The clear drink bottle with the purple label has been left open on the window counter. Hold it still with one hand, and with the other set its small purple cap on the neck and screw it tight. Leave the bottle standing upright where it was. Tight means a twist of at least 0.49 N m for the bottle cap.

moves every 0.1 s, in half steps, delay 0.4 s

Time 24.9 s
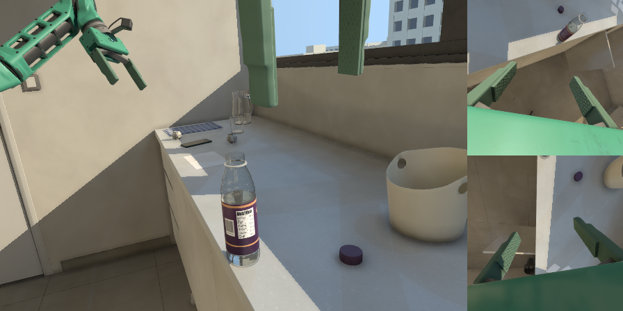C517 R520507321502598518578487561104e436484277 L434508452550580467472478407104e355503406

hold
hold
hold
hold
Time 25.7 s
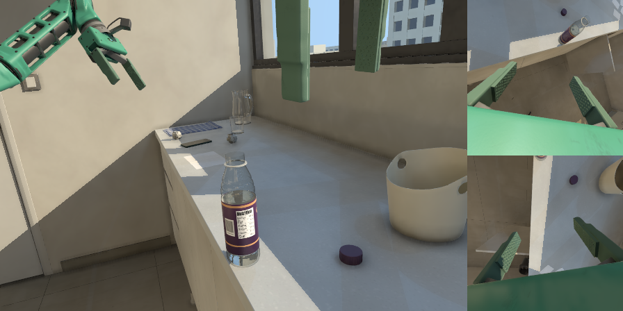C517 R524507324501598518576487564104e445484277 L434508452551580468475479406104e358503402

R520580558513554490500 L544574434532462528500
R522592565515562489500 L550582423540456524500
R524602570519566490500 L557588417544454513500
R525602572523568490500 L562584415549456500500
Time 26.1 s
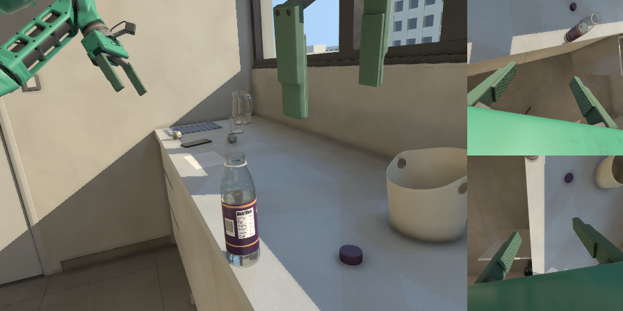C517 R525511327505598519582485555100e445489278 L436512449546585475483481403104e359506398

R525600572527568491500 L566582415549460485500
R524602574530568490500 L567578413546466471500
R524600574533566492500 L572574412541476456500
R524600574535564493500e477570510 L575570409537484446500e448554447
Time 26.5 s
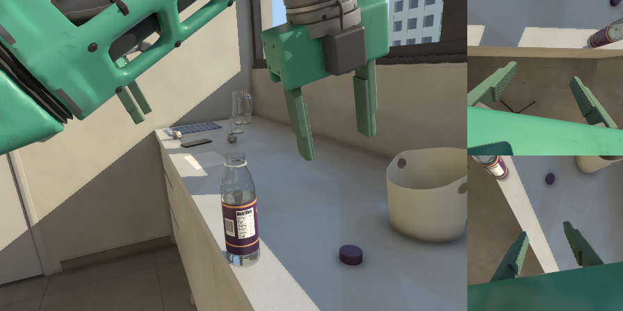C517 R530530340520595524596476515066e443507282 L446529433534593513514508401104e363521380

R525600572539564494500 L580570403528494436500
R525600572539560494500 L579568398520506428500
R524592570541558495500 L575566399511518425500
R521588566541552495500 L572560400503526428500
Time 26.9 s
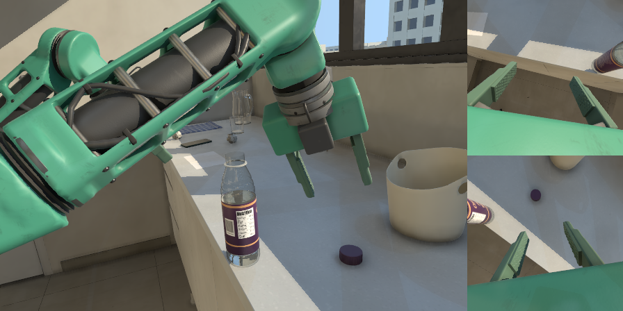C517 R534546352535589528592472474066e438521284 L457542419542580543535529411104e355539361

R520576558538546496500 L564552409493530437500
R517566548533538498500 L553546420488532448500
R513548538525528497500 L541534441490528461500
R511534526518518499500 L529526460491522473500
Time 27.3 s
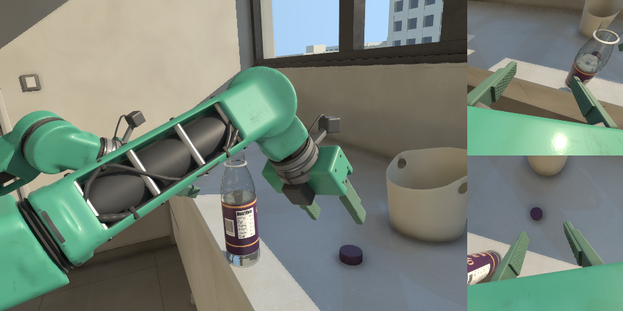C517 R539567367551580533570483431066e435530286 L473556398574544550546521414104e337550351

R507516516510510497500 L516514481
R502508505504504500500 L507506494496504494500
hold
hold
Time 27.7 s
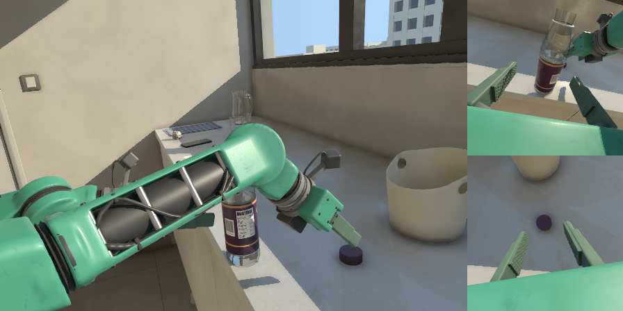C517 R542578375560572534552498415066e434533289 L482564383592521533533503406104e330554350

hold
hold
hold
hold
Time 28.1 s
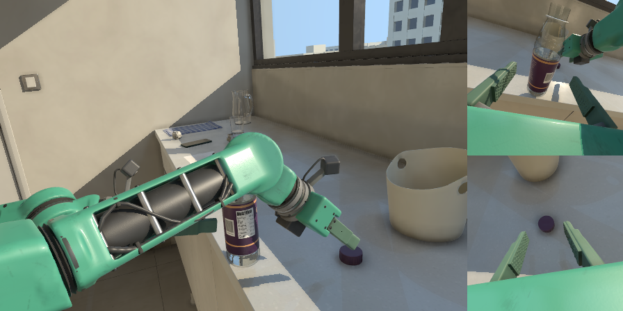C517 R542580377561571535549500413066e434533290 L483565381594517529530500405104e330554350

R510514506500500500492 L522504509
R523528513 L545508516
R534544518 L570512524
R537544521 L578512525502502501486
R531548519 L573514523
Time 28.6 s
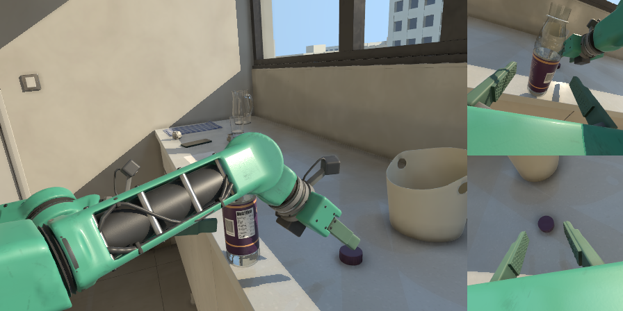C517 R542580377561571535550500413066e434533290 L484565381594518529530500405104e330554350

R526542517500500500490 L563512521500502500472
R519530512e531456525 L547510517
R512522507500500500474e522462520 L534506512500500500460
R506512502e513478512 L519504506500500500464
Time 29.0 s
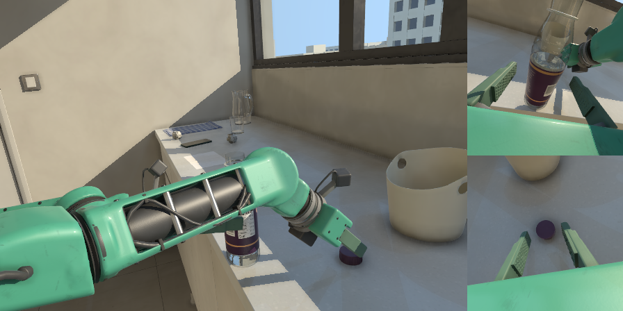C517 R548588380561571535549500413058e439529294 L496567385594517529529500404104e341553352

Re505496504
hold
hold
hold
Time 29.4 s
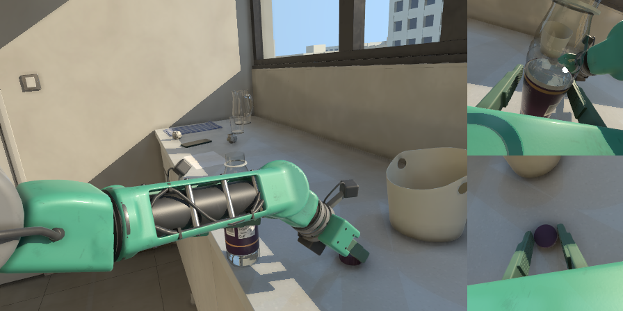C517 R552593382562571535549500413040e445521299 L505569388594517529529500404075e352550354

hold
hold
R498502499
R496488499500498500500
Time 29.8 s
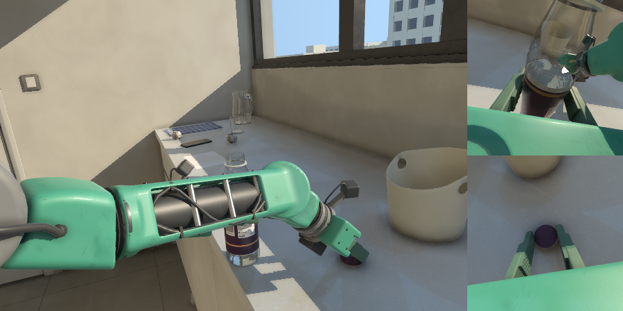C517 R552593382562571535549500413039e446520299 L506569388594517529529500404060e353550354

R497466497500496500500
R496430494500492500500
R493404486499490502500
R481390473499486502500e471534460 Le500498500
R466386461499486502500e463538453
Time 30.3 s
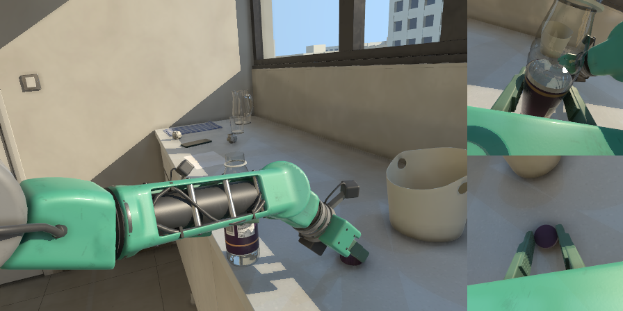C517 R552593382561571535550500413039e445521299 L506569389594517529529500404059e353550354

R442392455500484500500e454544449
R423400454500484500500
R407412458497484501500
R395418467497484501500
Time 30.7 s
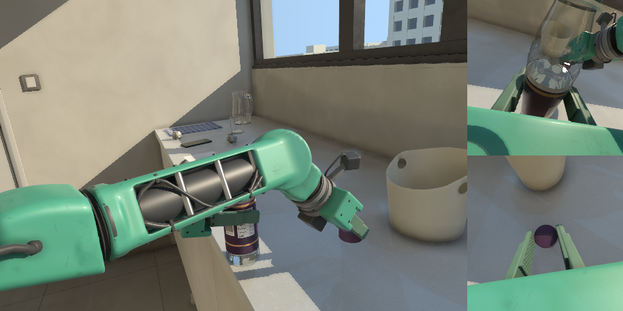C517 R550577380559571539555500416039e441525294 L506569388594517529529500404059e353550354

R387424481499484502500
R383434492500484500500
R384440503500484500500
R387446513500486500500
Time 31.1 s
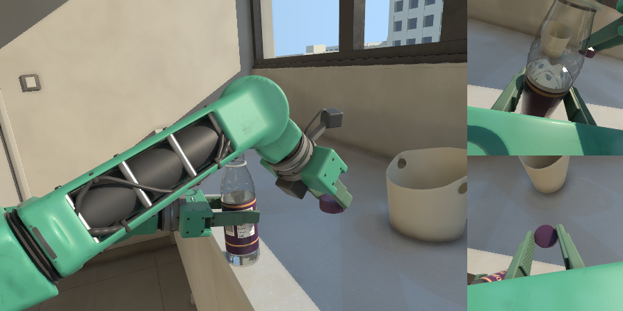C517 R540560372555571544562500422039e431533284 L505569388594517529529500404059e353549354

R399452522499488502500
R407460528499488502500
R425470532500490500500
R437476533500492500500
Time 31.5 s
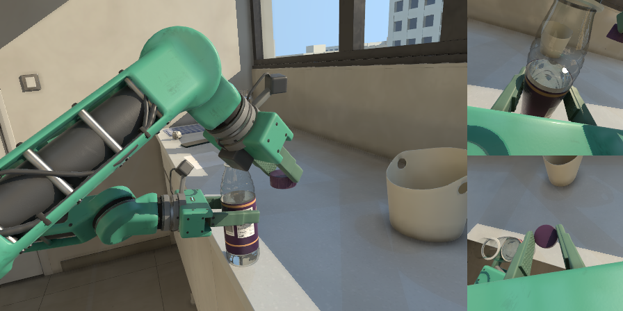C517 R519546369551571549570500428039e421537278 L505569388594517529529500404059e353549354

R456486530500494500500
R471488523500494500500
R484496513
R493498506
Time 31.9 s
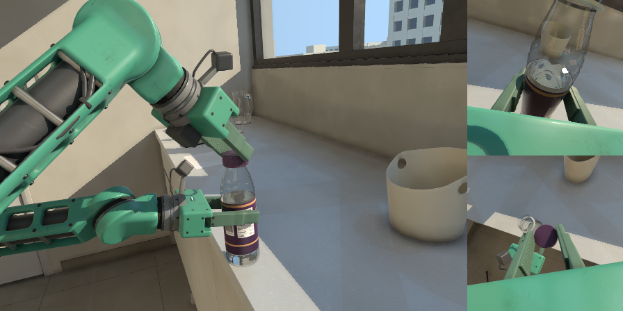C517 R499537374546571553576499435039e415537277 L505569388594517529529500404059e353549354

hold
hold
hold
hold
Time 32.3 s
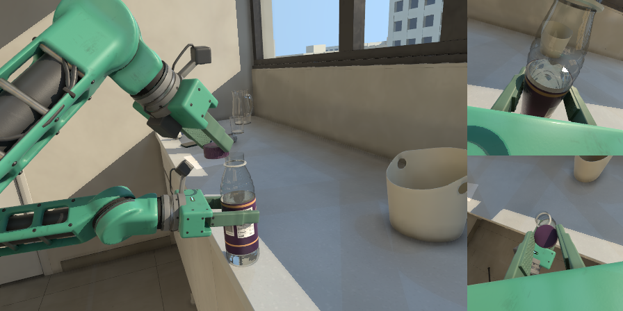C517 R492534378544571555578499437039e414537278 L505569388594517529529500404059e353549354

hold
R514500519
R526500538502500501500
R536502551
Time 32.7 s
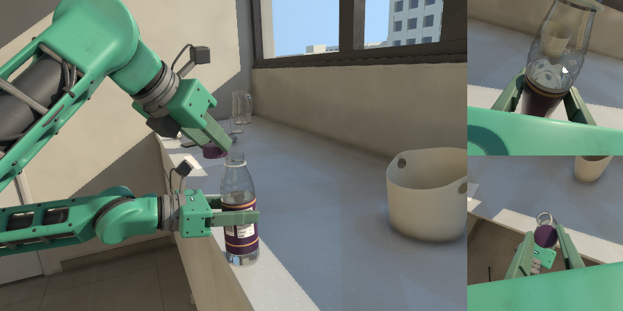C517 R492535378544571555578500437039e414537278 L505569388594517529529500404059e353549354

R533504546 L500500500500500500490
R523508533
R515508521
R508510512
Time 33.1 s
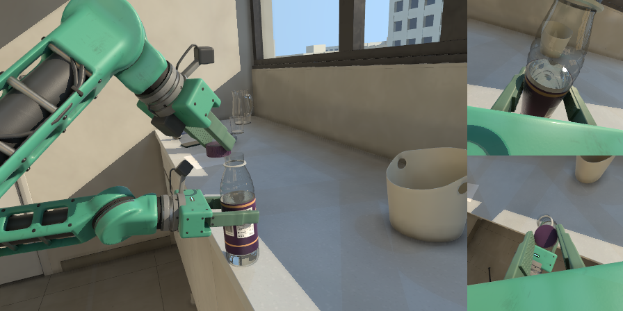C517 R494535381544571555578500438039e416536281 L505569388594517529529500404059e353549354

R505512504
R502512501
R498512499
R500510500
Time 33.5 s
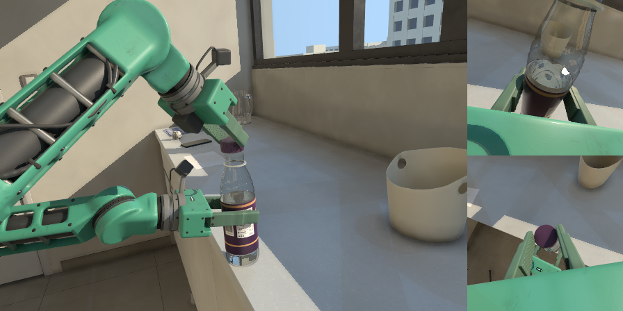C517 R499536388544571555578500437039e420533286 L505569388594517529529500404059e353549354

R500514500
hold
R498516499
hold
